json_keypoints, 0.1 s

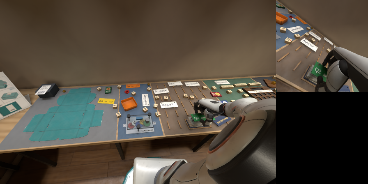R 407 -226 846, 0 -1 -100, 100 9 0, 28, tips 22 32 158, 23 101 159, 9 62 97, -14 58 86, -31 57 78. Base. Camera 22 158 1433, 72 2 -69, 3 -100 0
{"arm": {"points": [407.0, -225.4, 965.8, 382.9, -228.4, 845.9, 430.6, -223.9, 845.7], "thumb": [22.3, 32.0, 157.7], "index": [23.0, 100.6, 158.5], "middle": [8.9, 61.9, 96.7], "ring": [-13.8, 58.4, 86.2], "little": [-30.8, 57.5, 77.9]}, "base": [0.0, 0.0, 0.000]}

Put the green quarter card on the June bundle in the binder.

{"arm": {"points": [406.9, -225.4, 964.3, 384.8, -228.3, 844.3, 428.7, -224.2, 844.2], "thumb": [22.4, 34.6, 157.0], "index": [22.8, 97.9, 157.8], "middle": [8.9, 61.9, 96.2], "ring": [-14.0, 57.8, 86.0], "little": [-30.4, 57.4, 78.1]}}
